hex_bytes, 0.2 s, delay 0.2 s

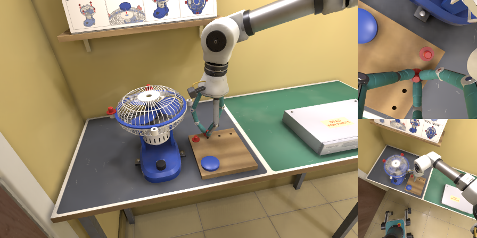R 60 410 513, -10 99 4, -17 -5 98, 8, tips 0 -11 199, 7 5 199, -10 6 199. Base. Camera 454, -4 57 82, 100 8 0

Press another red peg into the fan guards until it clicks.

8307615F380781A81DFFF800800800800800800800800800800800800
